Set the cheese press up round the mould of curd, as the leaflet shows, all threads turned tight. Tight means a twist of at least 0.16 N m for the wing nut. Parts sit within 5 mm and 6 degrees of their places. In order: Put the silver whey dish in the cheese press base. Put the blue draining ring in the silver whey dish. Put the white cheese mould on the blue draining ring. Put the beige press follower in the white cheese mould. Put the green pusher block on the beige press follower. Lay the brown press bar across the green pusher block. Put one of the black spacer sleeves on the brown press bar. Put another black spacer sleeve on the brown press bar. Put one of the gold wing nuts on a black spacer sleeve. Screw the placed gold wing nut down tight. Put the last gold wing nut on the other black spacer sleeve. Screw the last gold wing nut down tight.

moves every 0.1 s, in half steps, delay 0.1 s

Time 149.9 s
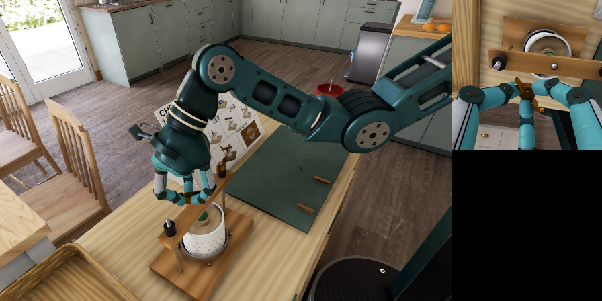C538 R479591333497600503580500560014t500485651i514508652m488507651e556559346

R473494477t501517491i478483484m518490489
R484496489500498502500t501517491i478483484m518491489
R491498496t501512494i484486489m511495494
Rt501511494i485487489m511495494
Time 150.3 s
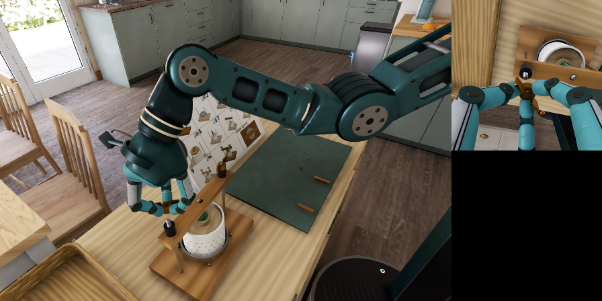C538 R473590327496600503578502563014t500485651i514508652m488507651e551552343

Rt501512494i484486488m511495494
Rt501512494i484486488m511495494
Rt501512494i484486489m511495494
R500506500498498498500t501512494i484486489m511495494
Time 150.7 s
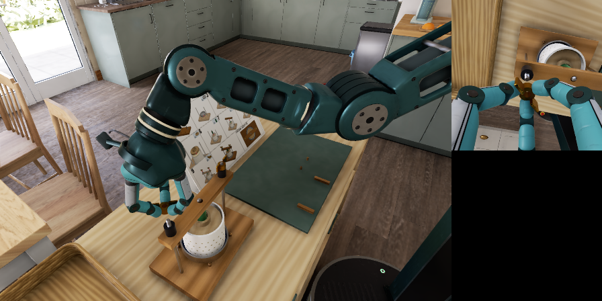C538 R472590326495600503578502563014t500484651i514508651m487507652e551551343

R498518502497498495500t501512494i484486489m511495495
R496524503497500495500t501512494i484486489m511495495
R498522502497500496500t501512494i484486489m511495495
R498518502t501512494i484486489m511495494
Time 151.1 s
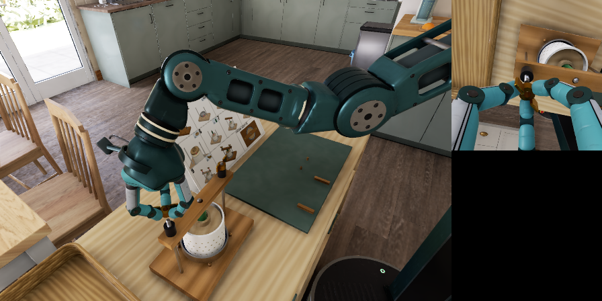C538 R472593327498600502577500563014t500484651i514508651m487507652e550550344

R500518502500500498500t501512494i484486489m511495494
R500518500t501512494i483486489m512494494
R500518500t501513494i483485488m512494494
R500516500t501513494i483485488m512494494
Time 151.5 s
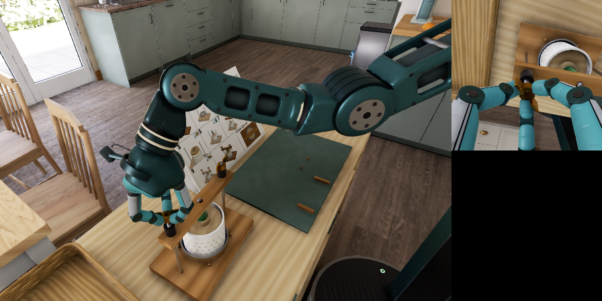C538 R471597327499600501577500563014t500484651i514508651m487507652e550550344

R500514500t501513494i483485488m512495494
R500508500t501513493i483485488m512495494
R500504500t501513493i483485488m512495494
Rt501513493i483485488m511495494
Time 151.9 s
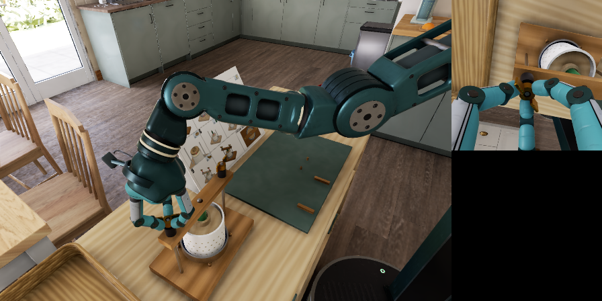C538 R472600327499600501577500563014t500484651i514508652m487507652e551550344

Rt501513493i483485488m511495494
Rt501513493i483485488m511495494
Rt501506497i491492495m506497497
Rt500499500i499500500m501500500
Ri501500500m499500500
Rt500499500i501501500m499501500
Rt500498500i501501500m498501500
Rt500497500i502501500m498501500
Rt500490500i508504499m491505500
Rt500482500i512507500m487508500
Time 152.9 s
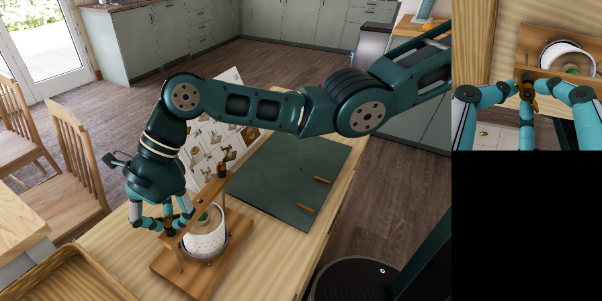C538 R471600327499600501577500563022t500480652i517510652m484509652e551550344

Rt500484500i512507500m487508500
Rt500492501
Rt500499501
hold
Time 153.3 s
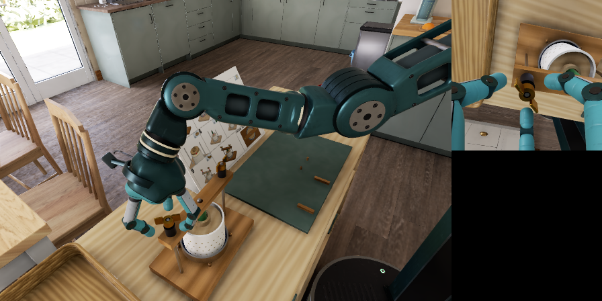C538 R471600327499600501577500563053t500464652i530517652m471517652e551550344

R503500504496500503500
R509500513489500508500
R511500522485498515500
R508500529483498518500
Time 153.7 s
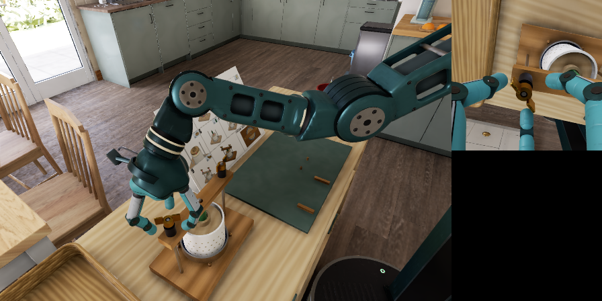C538 R472600328495600496577506563054t500465653i530518652m470517652e553554346

R505500534487496515500
R505500536493496507500
R511500535498496500500
R518500531500496500500t500503499
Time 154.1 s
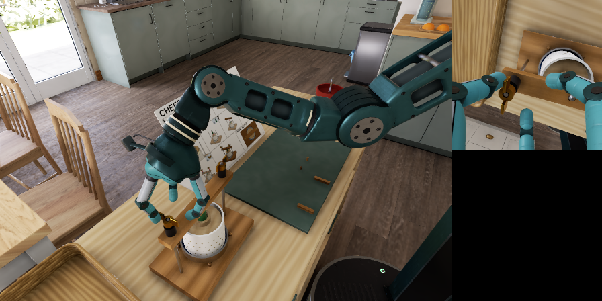C538 R473600334487598488574518565055t500463653i530518652m470517652e558562352

R529500521500496500500
R535500511500496500500t500504499
R536500497500496498500
R531500484500496498500t500505499
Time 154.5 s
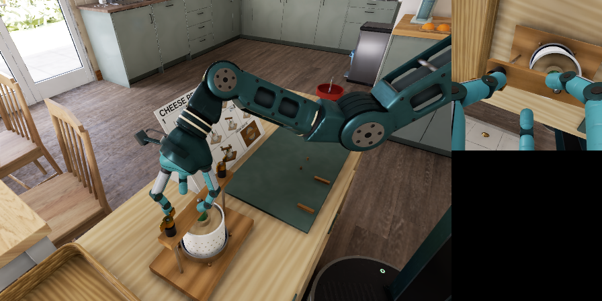C538 R479600338487598488572518567055t500463653i530518652m470517652e562566354

R523500471500496500500
R513502465500494500500
R499500465
R487500466500496500500t500498500
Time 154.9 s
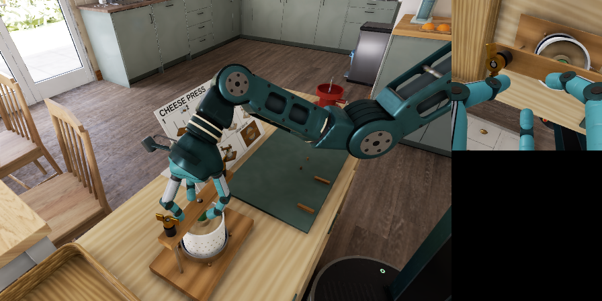C538 R483600334487598487571518568051t500468652i530518652m470517652e565569352

R476500472500496500500
R468500482500494500500t500496501
R462500495t500495501
R463500507500496500500t500494501
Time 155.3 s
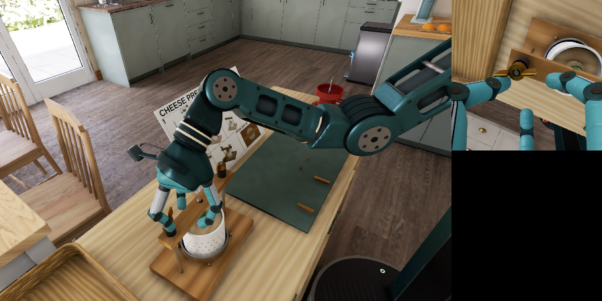C538 R478600328488598487568517571051t500469651i530518652m470517652e561565350

R467500521500496500500t500494501
R476500531500496500500t500496501
R487500537500496502500
R500500539500496502500
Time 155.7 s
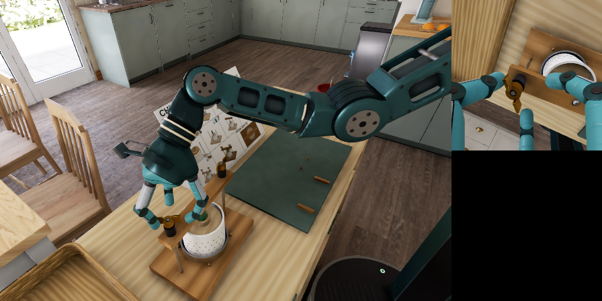C538 R472600332489599487566517573055t500462653i530518652m470517652e555558352

R513500534500496500500t500501500
R524500528t500503500
R532502516500496500500t500504500
R536502505t500505499
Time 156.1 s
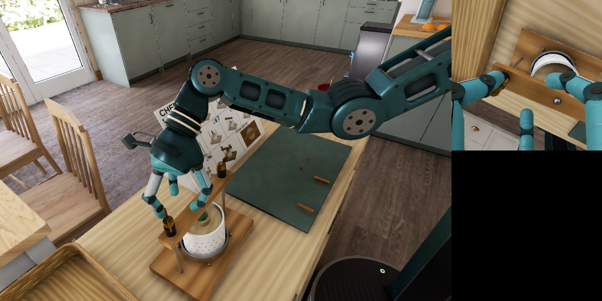C538 R475600338489598486564518575057t500460653i530518652m470517652e557560356

R535500493500496498500t500506499
R531500480500494498500t500506499
R520500469
R509500464500496500500
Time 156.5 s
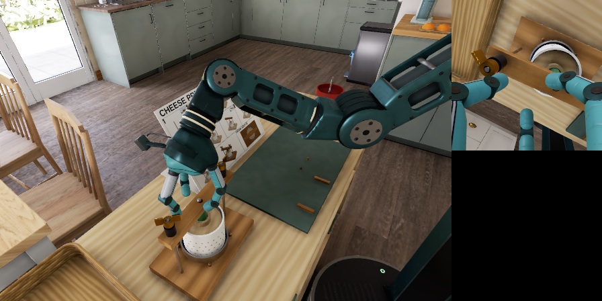C538 R481600337489598486562518577052t500467652i530518652m470517652e561565355

R497500464500496500500
R483500467500494500500t500498500
R471500477500494500500t500497500
R465500487t500495501
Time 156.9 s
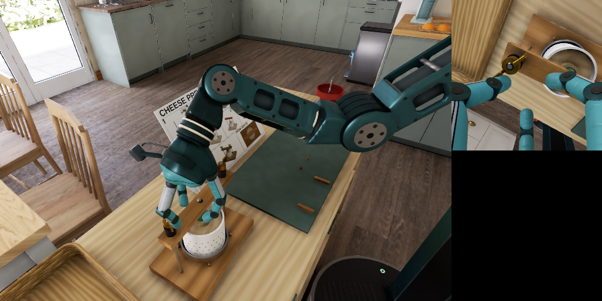C538 R480600330490598486559518579050t500470652i530518652m470517652e561565352

R463500499500496500500t500494501
R464500511500496500500t500494501
R473500516
R486500511500498502500
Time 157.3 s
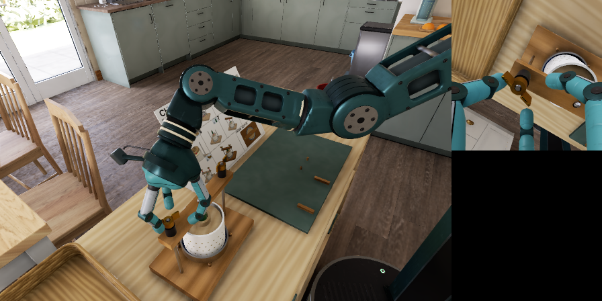C538 R473600330491598485557517581054t500464652i530518652m470517652e554557352

R497500505
hold
Rt500501500
R498500509
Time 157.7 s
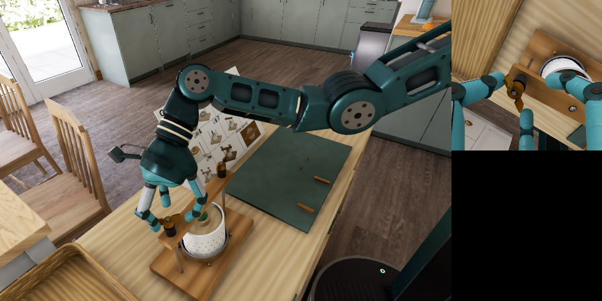C538 R472600331490598485556518581055t500462653i530518652m470517652e553555353

R492500522500498500500t500502500
R494500534
R503500538500496500500t500503500
R515502534t500504500
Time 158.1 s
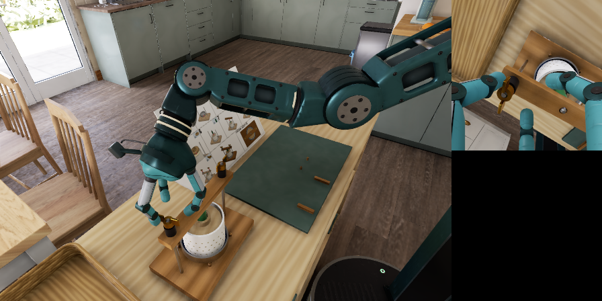C538 R471600335490598485555518582055t500462653i530518652m470517652e552553355

R525500526500496500500
R533500512500496498500t500505499
R537500501500496498500
R534500487500496500500
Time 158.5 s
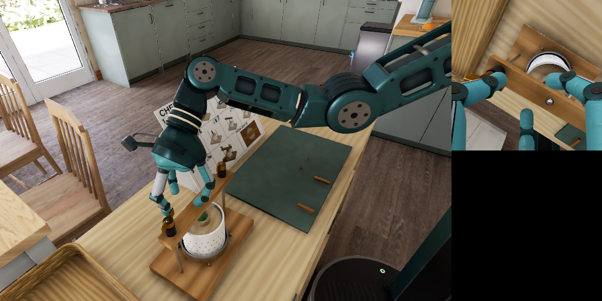C538 R476600340491598485553518583054t500464653i530518652m470517652e555558358

R528500476500494500500t500503499
R516500468
R505502464500496498500
R491500463500494500500t500498500
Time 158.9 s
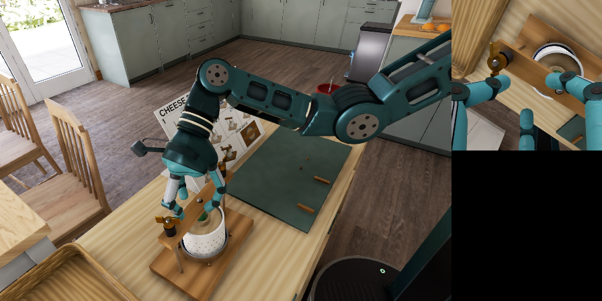C538 R481600335491598485550518585051t500469652i530518652m470517652e559563356

R480500469t500496500
R469500478500496500500t500495501
R464500491500496500500t500494501
R464500503500496500500t500495502
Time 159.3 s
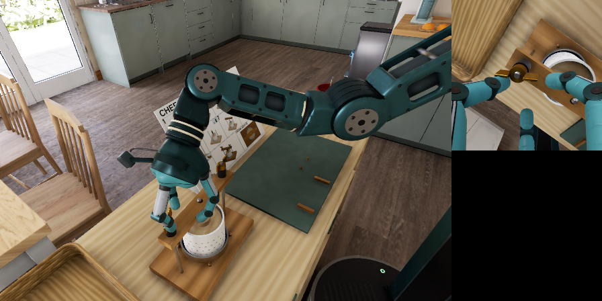C538 R477601330492598484547517586052t500467651i530518652m470517652e556558353

R464500515500496500500t500496501
R471500526500496502500t500497501
R483500536500496502500
R497500537500496500500
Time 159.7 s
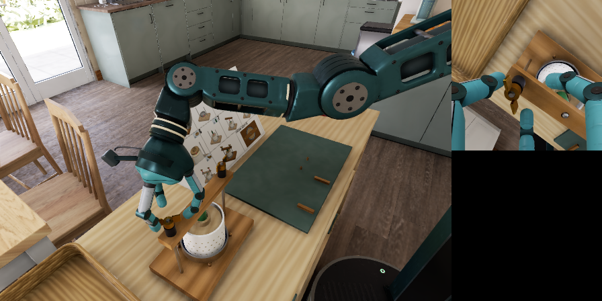C538 R470601333492598484544518588056t500462653i530518652m470517652e549548354

R507500537500496500500t500502500
R518500531t500504499
R529502521500496500500t500505499
R534502509t500506499
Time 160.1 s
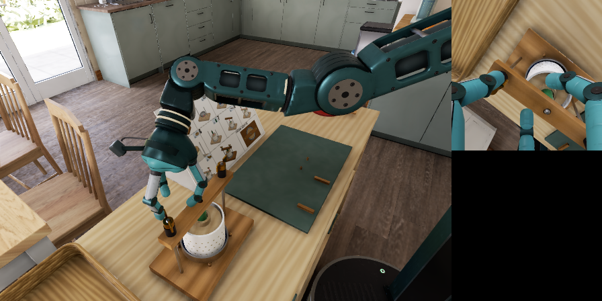C538 R472601339492598484542518589057t500460653i530518652m470517652e549548358

R536500497500496498500t500506499
R533500483500494498500t500505499
R525500471500494500500
R511500465500496500500
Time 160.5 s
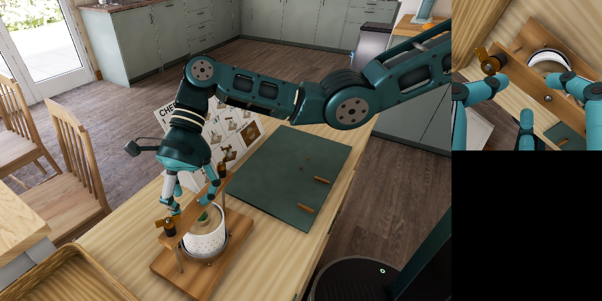C538 R479601339493598484539518590052t500467652i530518652m470517652e554556358

R501500463500496500500t500499500
R487500466500494500500
R476500472t500496501
R468500482500496500500t500495501
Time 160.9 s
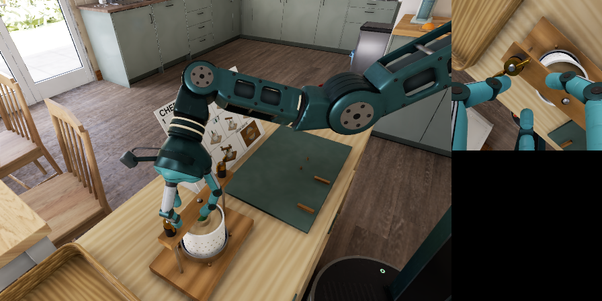C538 R478601332494598483536518592050t500469651i530518652m470517652e554557355

R462500493500496500500t500494501
R465500501500496500500t500495501
R479500506t500496501
R492500500504500499500
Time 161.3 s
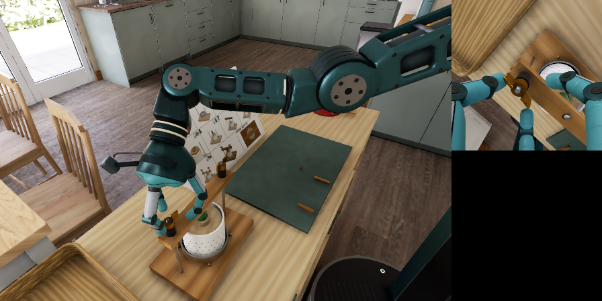C538 R472601330495598483533518593054t500464652i530518652m470517652e547545354

R498500488508502498500
R498500482514500499500
R501500484518500500500t500502500
R502500487520500500500
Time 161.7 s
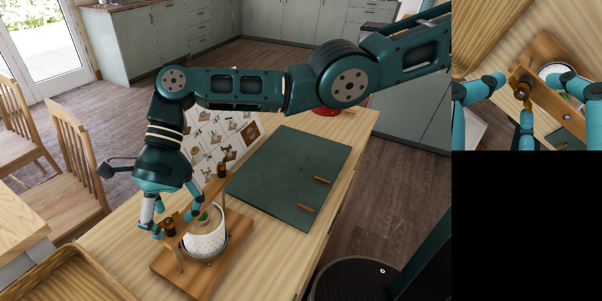C538 R471601328495599490534511594055t500462653i530518652m470517652e546542352

R502500491521502502500
R501498494517502503500
R502500498508500500500
hold
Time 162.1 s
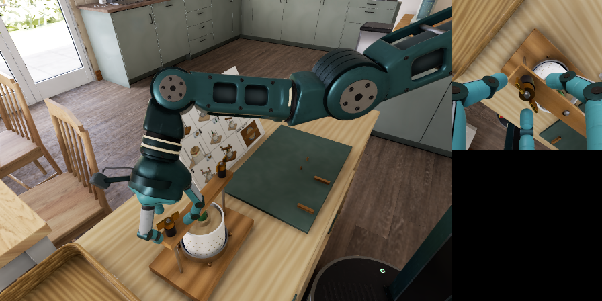C538 R472601327494600503535499594054t500464653i530518652m470517652e547544347

hold
hold
R500500500t500506499i496498500m504498500
Rt500512499i491495500m509495500
